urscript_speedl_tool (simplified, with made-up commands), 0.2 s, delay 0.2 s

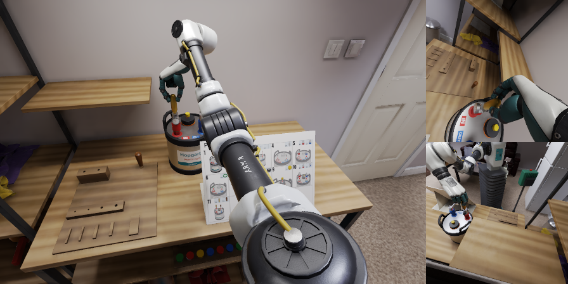R -135 348 676, 0 100 0, -98 0 19, 15, tips 15 31 125, 24 61 126, 6 61 125, -10 40 66, -21 39 60. Base. Head -56 38. Camera 699, 1 63 78, 100 -2 0

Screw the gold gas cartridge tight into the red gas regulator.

speedl(in_tool([0.004, -0.003, 0.001, 0.00, 0.01, 1.10]), a=5)
rq_move(254)
set_thumb([0.000, 0.000, 0.000])
set_index([0.000, -0.013, -0.004])
set_middle([0.000, 0.000, 0.000])
set_ring([0.000, 0.000, -0.009])
set_little([0.000, 0.007, -0.009])
set_base([0.000, 0.000, 0.00])
set_head([0.00, 0.00])
